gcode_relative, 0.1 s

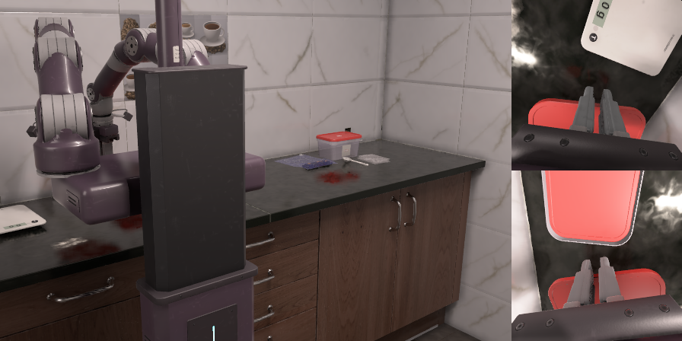R 582 -90 1001, 11 -6 -99, -96 -26 -9, 13. L 535 84 999, 7 11 -99, 96 25 10, 13. Base. Camera -1085 540 1411, 78 -57 -25, -59 -81 0

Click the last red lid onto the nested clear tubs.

T1 G91 G1 X-6.9 Y-1.2 Z1.0 A0.1 B0.5 C3.9 S13.0
T2 G91 G1 X-18.3 Y-5.8 Z1.3 A0.0 B0.1 C4.0 S13.0
